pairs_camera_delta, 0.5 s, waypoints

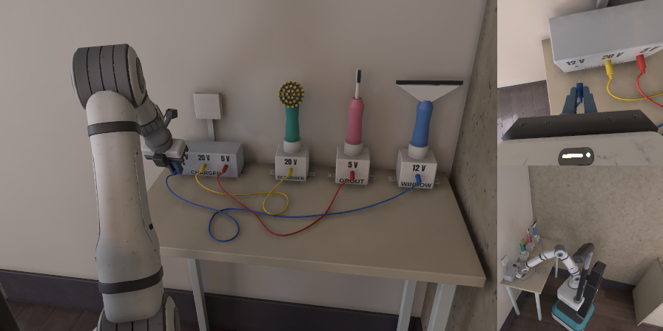R -207 10 1204, 18 55 81, 96 9 -27, 12. Base. Camera 648, -6 -87 -49

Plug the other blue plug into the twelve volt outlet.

position x=+3 y=+0 z=+13 rotation rx=+0.1 ry=-3.6 rz=-2.3 grip=-11 | base forward=+0 left=+0 turn_left=+0.0
